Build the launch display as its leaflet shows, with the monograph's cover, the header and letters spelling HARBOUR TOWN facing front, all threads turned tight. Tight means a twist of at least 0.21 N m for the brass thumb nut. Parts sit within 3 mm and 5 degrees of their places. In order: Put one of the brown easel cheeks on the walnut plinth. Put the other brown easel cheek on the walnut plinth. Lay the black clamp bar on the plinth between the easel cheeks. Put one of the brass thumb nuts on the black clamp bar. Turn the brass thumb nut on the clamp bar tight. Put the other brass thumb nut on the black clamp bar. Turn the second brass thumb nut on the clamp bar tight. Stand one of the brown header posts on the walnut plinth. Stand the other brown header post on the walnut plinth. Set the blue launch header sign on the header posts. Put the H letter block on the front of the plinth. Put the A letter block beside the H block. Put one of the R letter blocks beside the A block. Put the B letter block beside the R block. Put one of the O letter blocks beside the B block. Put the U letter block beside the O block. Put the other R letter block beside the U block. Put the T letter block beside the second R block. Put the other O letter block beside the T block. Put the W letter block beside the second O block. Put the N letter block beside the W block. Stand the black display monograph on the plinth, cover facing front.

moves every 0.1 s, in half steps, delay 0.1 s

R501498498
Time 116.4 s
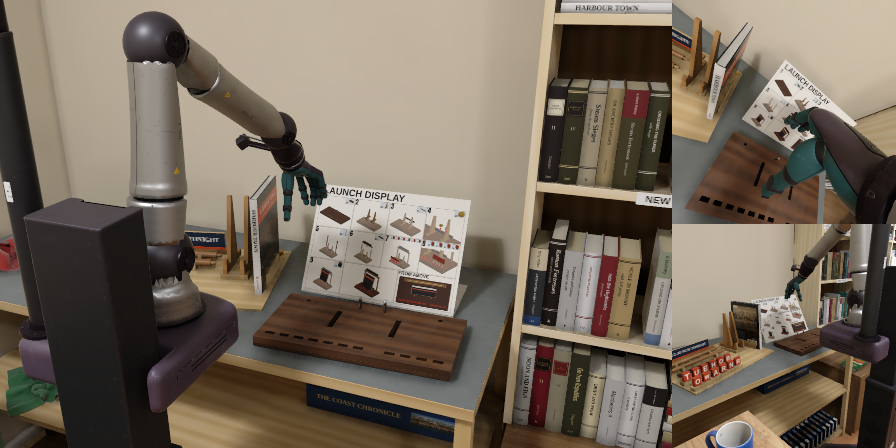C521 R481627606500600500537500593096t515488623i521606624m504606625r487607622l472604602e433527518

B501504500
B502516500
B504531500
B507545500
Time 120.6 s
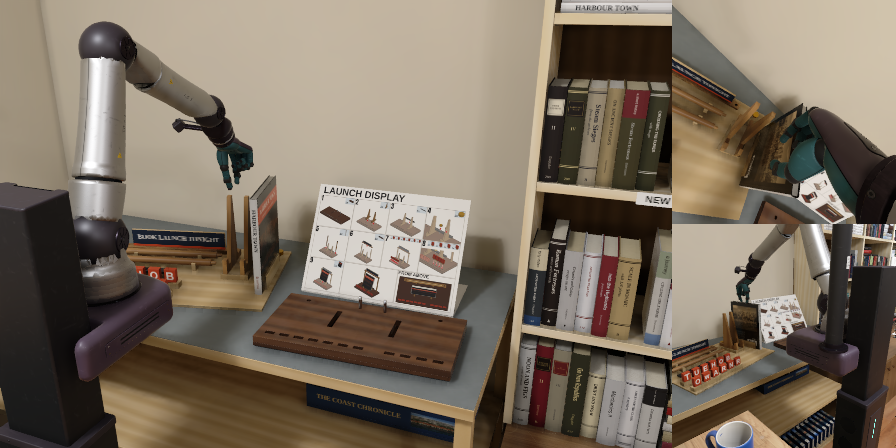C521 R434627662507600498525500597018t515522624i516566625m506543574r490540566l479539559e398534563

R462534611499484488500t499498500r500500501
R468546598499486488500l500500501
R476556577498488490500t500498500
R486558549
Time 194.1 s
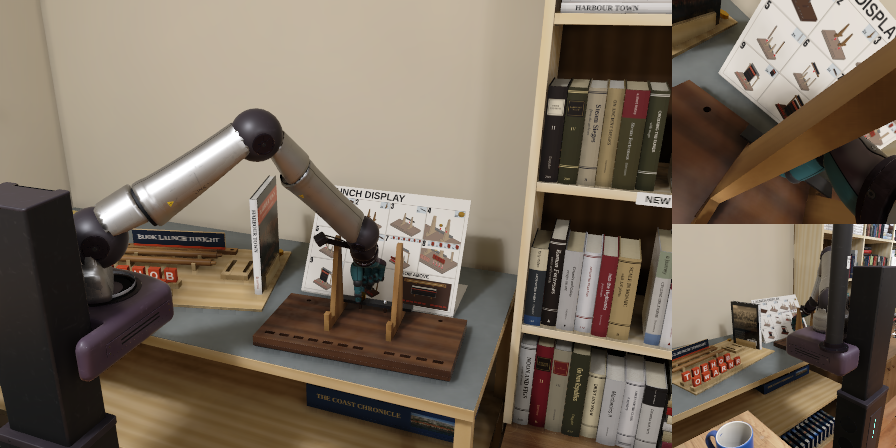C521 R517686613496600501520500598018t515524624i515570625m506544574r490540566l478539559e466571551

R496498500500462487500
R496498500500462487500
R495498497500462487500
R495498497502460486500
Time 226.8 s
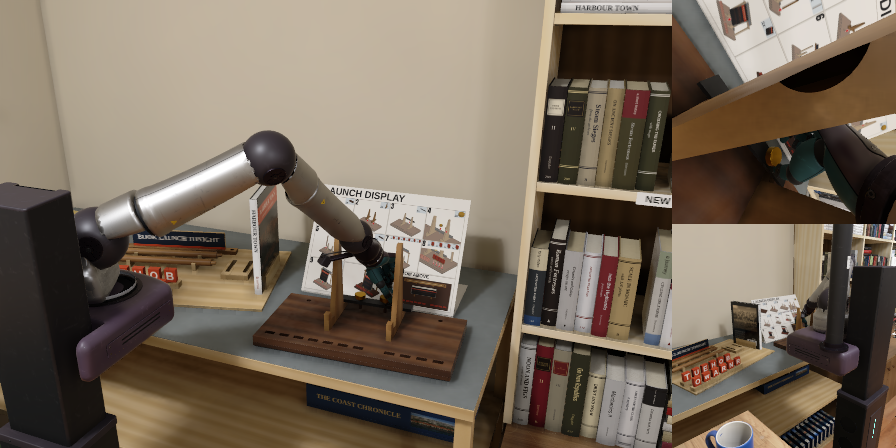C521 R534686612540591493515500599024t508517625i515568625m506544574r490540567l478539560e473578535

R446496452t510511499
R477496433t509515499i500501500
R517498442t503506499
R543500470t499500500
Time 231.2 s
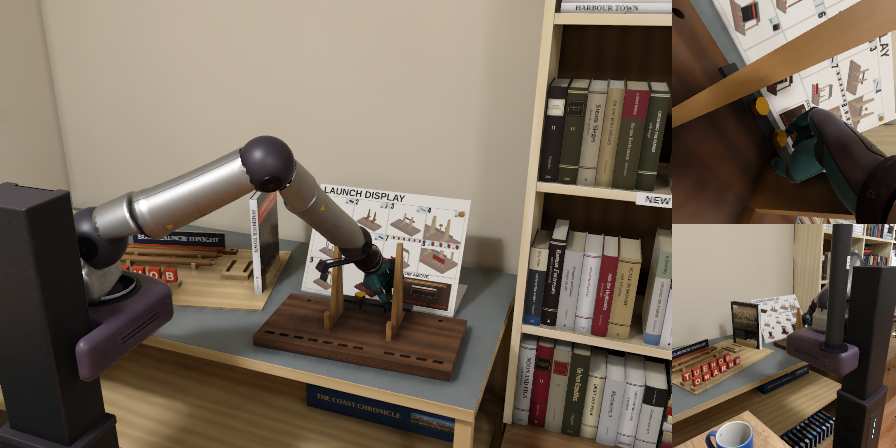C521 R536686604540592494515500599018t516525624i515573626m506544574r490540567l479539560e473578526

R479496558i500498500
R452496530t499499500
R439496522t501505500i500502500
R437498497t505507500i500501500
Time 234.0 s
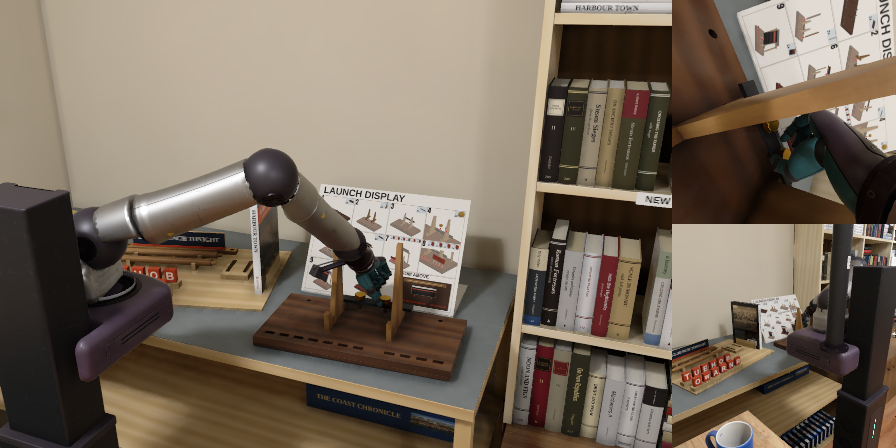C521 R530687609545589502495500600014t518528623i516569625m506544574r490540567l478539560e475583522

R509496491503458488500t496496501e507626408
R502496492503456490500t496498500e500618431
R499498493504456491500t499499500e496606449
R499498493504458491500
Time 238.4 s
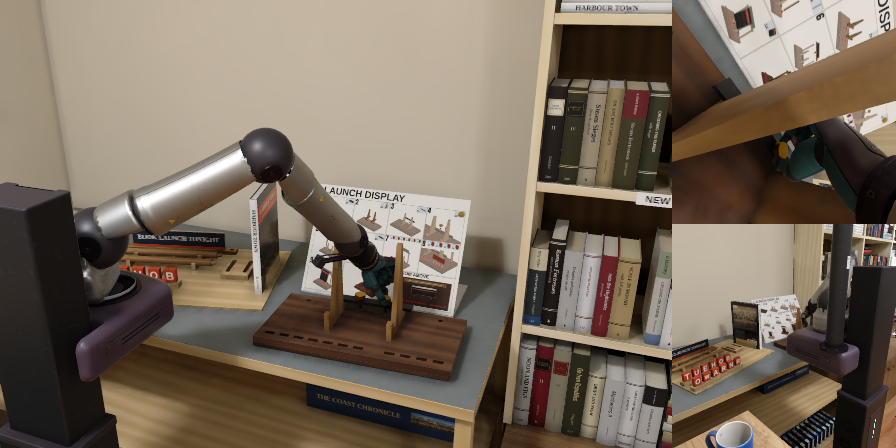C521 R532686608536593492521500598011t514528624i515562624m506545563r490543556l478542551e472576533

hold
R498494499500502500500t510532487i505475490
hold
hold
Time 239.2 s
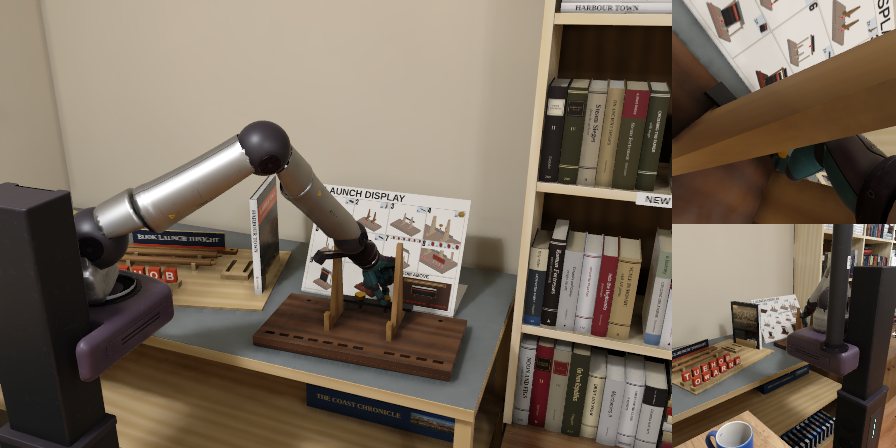C521 R533686608533594490529500596011t515528624i515562625m506545563r490543556l478542551e471574538

R498494499503520508500
R498494499
hold
hold
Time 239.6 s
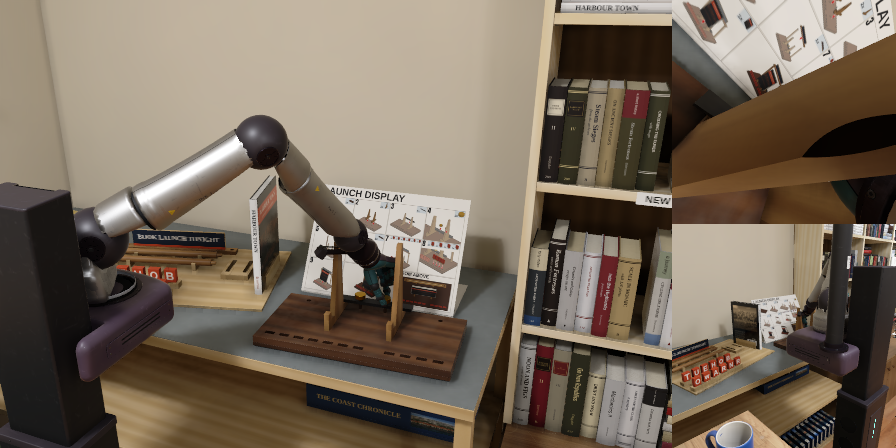C521 R533686608528595489538500593011t514528624i516562625m506545563r490543556l478542551e469572542

hold
hold
R496492498
hold
Rt510533486
R496492498
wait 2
R496490498t505517495i501487496
Rt499500500i500499500
Rt500498500i500502500
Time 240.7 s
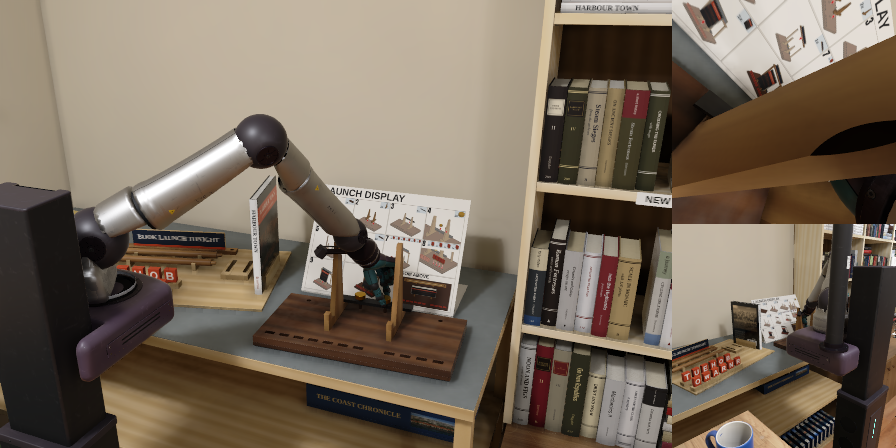C521 R532686608527595489538500593012t515527624i516563625m506545563r490543556l478542551e469572542

Rt499496500i500503500
R498494499t500497499i500503499
Ri500502500
Rt500498500
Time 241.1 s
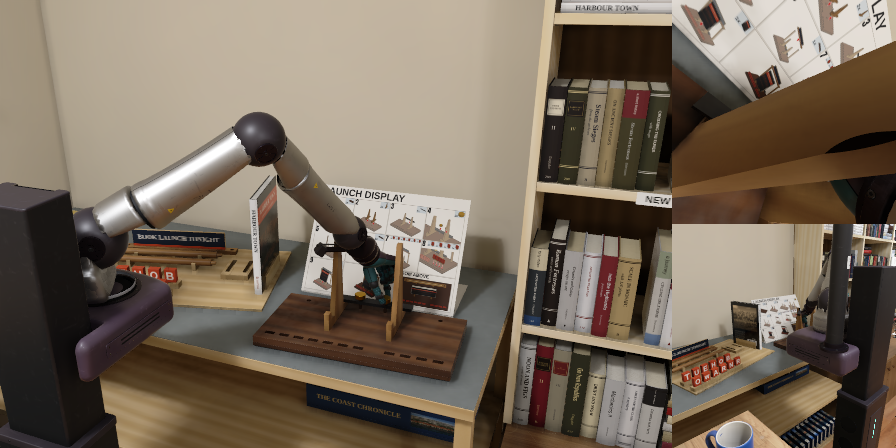C521 R532685608527595488539500592018t514523624i516567625m506545563r490543556l478542551e468571542

Rt501499500m500499505r500499502l500499501
Rt501500500i499501500m500500506r500498506l501498505
Rt501501500m500500506r500498505l501497505
Rt500501500i499501500m500500506r500497505l501499506
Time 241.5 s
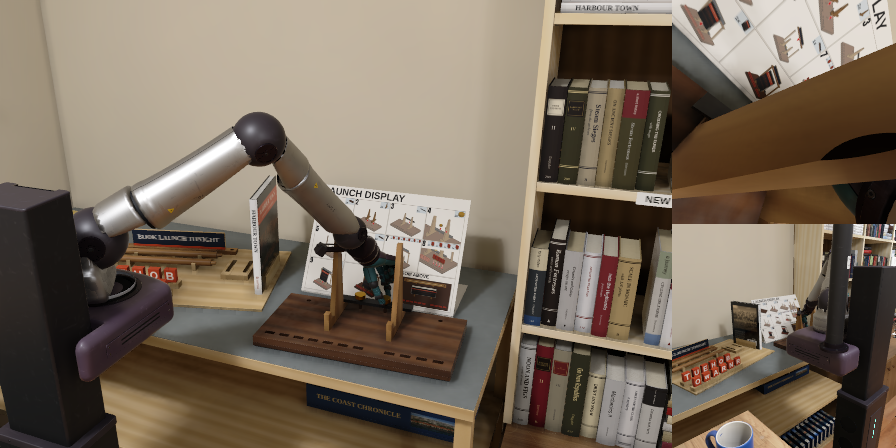C521 R532685608527595488539500592019t515522624i516569625m506544568r490541559l478540553e468571543

Rm500499504r500498503
R499502497m500499504r500499503l500500503
Rt500501500m500500502
hold
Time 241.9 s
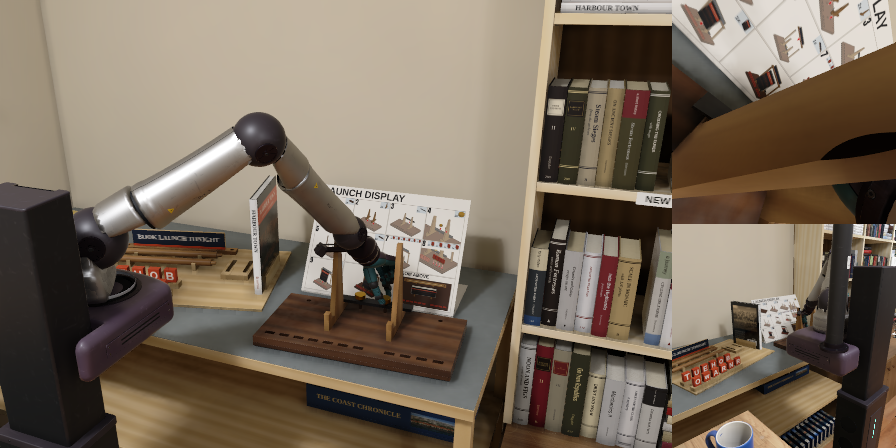C521 R533685608527595488539501592018t515523624i515569625m507543573r490539564l479539558e468571543

Rr500501501l500500501
Rr500501501
Rr500501501
hold
R496498498499494497500r500500501
R495500497497480492500
R493502497496468485500
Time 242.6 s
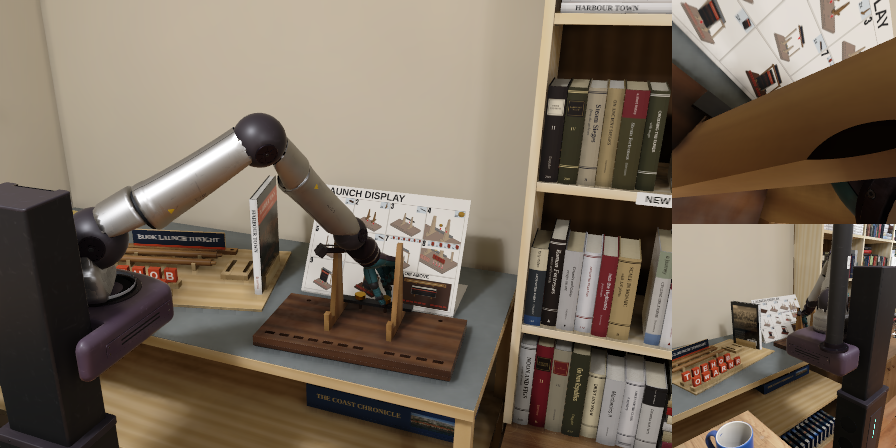C521 R533685608528595488538501592018t515524624i515569625m507544574r490540566l478539560e469572542

R493502497495460482500
R493502497498458481500
R495500497499458484500
R495500497500458487500
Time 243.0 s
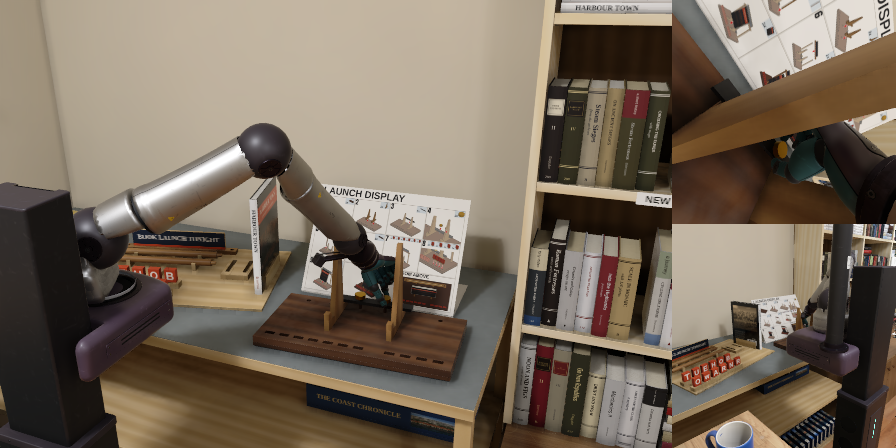C521 R532686608538592492518500598018t515524624i515569625m507544574r490540566l478539560e472576533

R497498496500460487500e528596387
R498498495502460487500e521608388
R499496493502460487500
R498496495503458490500
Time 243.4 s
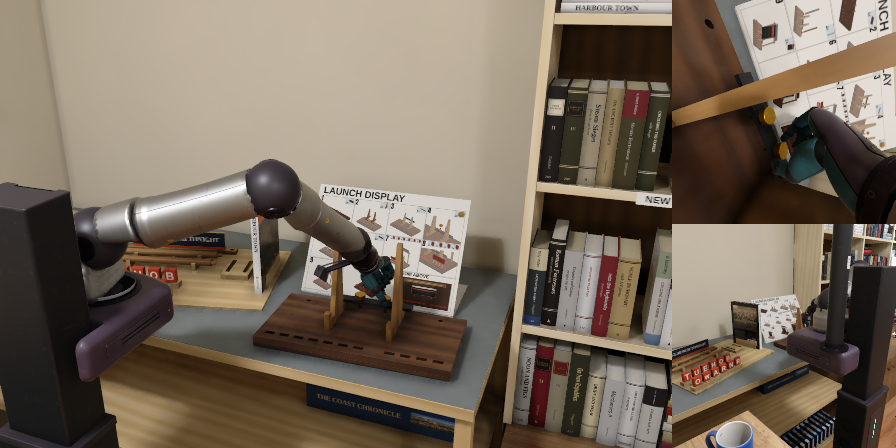C521 R532686608546589502494501600018t515524624i515569625m507544574r490540566l478539560e476589516

R498498495503458490500
R498498495504458491500
R496498494504458491500
R498498495503466493500
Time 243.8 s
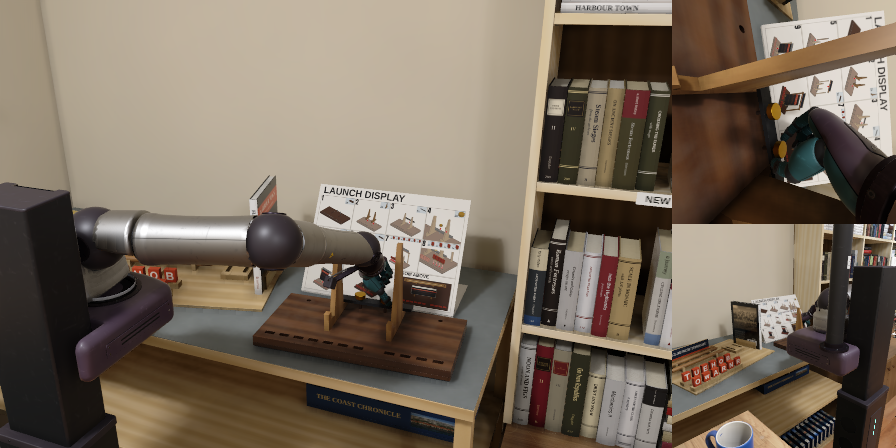C521 R532686608549586515470500596018t515524624i515569625m507544574r490540566l478539560e477608503

R497498496503478495500
hold
hold
hold
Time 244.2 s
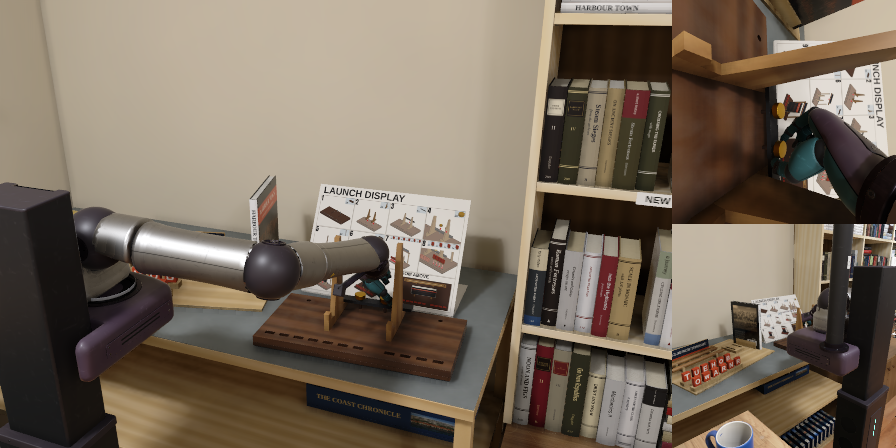C521 R532686607549584524456500590018t515524624i515569625m507544574r490540566l478539560e476617500

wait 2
R498500499t500504500i500496500
R498500499500502500500
Ri500495500
R497498501500502500500t500503500i499500500
R497498501500504500500t501510498i502488497m500500499r500500499l501500499
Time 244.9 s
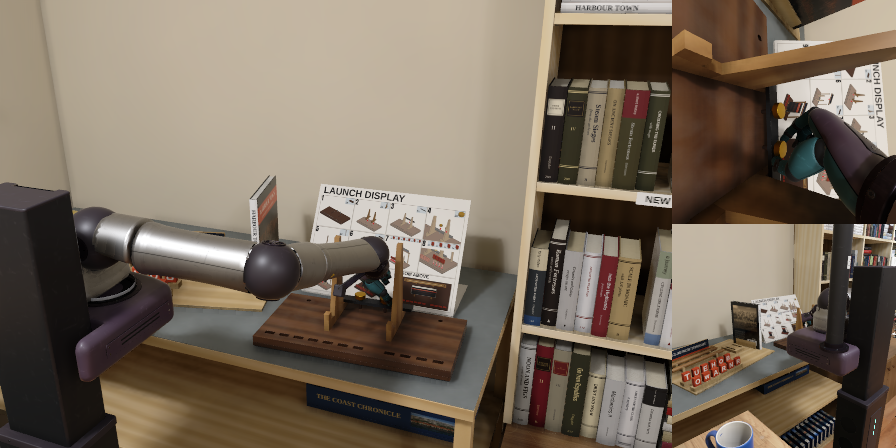C521 R532686607549584524456500590013t515527624i515567626m507544574r490540566l478539560e476617500

R497498501499508502500t502520494i504479493m500500497r500500497l501500497
R497498501498516504500t501516496i503483495
R499498502497524505500t501517495i502483495m500500497r500500497
R499496502497530505500t501518494i501483494m500500497r500500497l501500498
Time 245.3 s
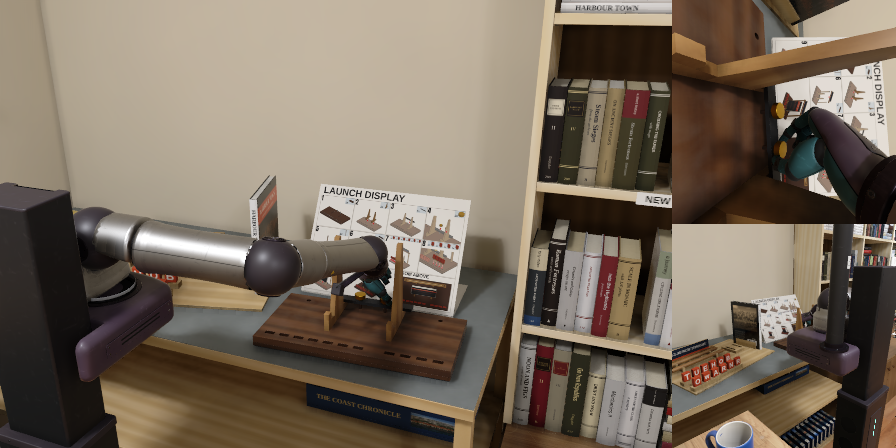C521 R532686608549585521460500592011t515528624i517564625m507544571r490540564l479539557e476615501

R499496502497534507500t502519494i501482494m500500497r500500497l501500498
R499496502498534508500t503520494i502481494m500500497r500500497l500500498
R499496502498534508500t505523493i504480493m500500497r500500497l500500498
R496496503498534508500t504519494i503483494m500500497l500500498
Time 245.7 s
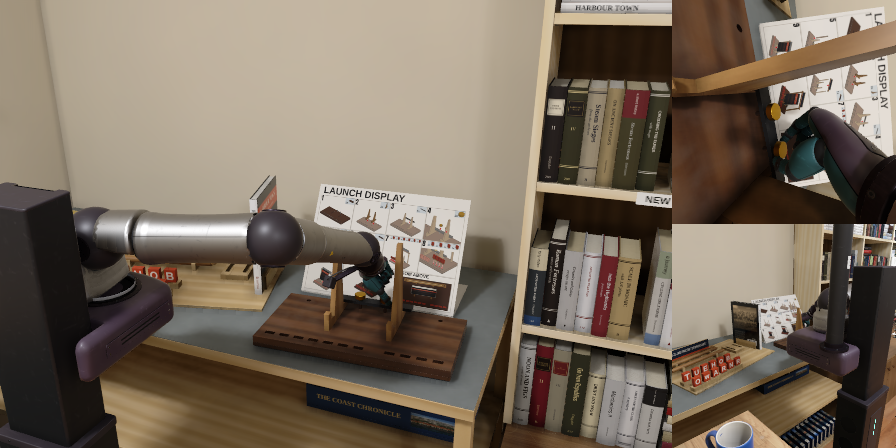C521 R532686608548587511478500597011t514528624i515564625m507544568r491540560l479539555e477603506

R495496502499534506500t504522493i503480493m500500497r500501498l500501498
R496496500500524504500t505526491i503476491m500500497
Rt507529489i504474489m500501498r499501499l500501499
Rt509533486i506471487r499501499l500501499
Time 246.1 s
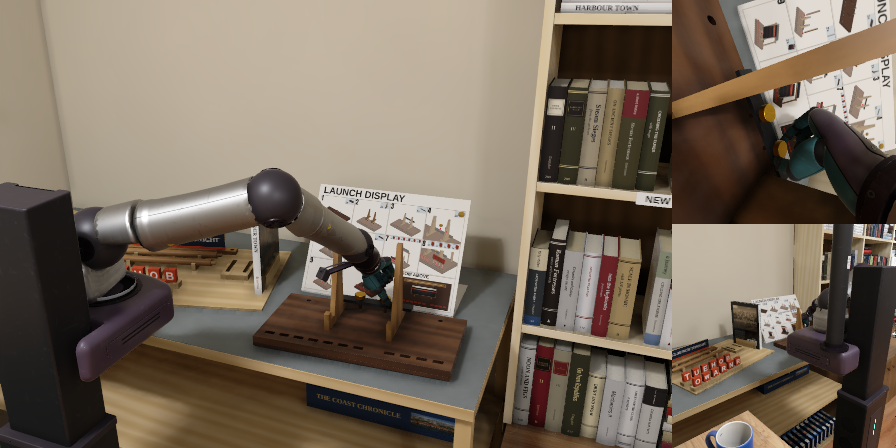C521 R533686608546589502496500600010t512528624i515563625m507544564r491540558l479540552e477589516

Rt509536484i505468484
Ri503467483r500501499l500501499
Ri506468484r500501499
R491496500499506502500t509535484
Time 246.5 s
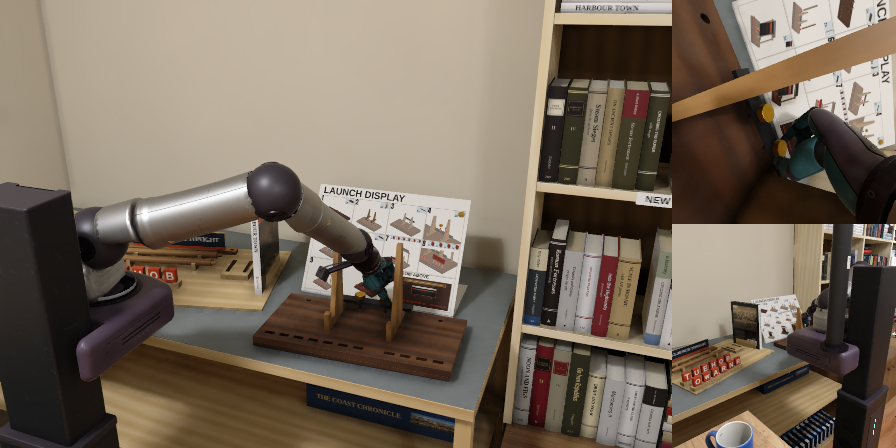C521 R533686608546589502498499600009t512530624i516563625m507545563r490541557l478541551e476588517

R493496501499518506500
R493494501499522506500t510535484r500502499
R493494501
hold
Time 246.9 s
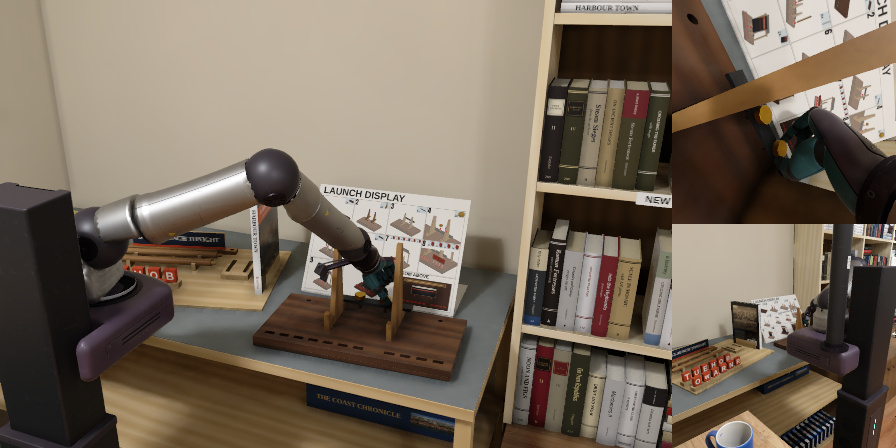C521 R533686608543590498506499600009t511530624i516562625m507545563r490543556l478542551e475583523

hold
hold
R493496501499512506500t513535483i506469485
R493496501500522509500
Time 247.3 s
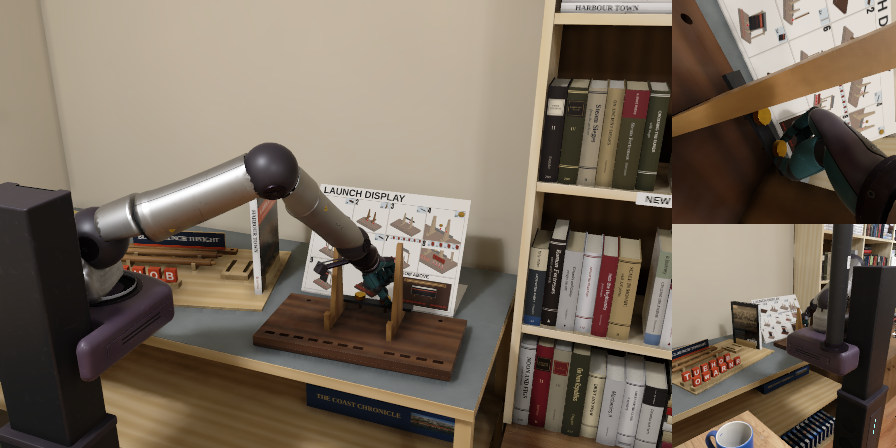C521 R533686608543590497508499600009t511530624i516562625m507545563r490543556l478542551e474581525

R493494501500522509500
hold
hold
R491496500
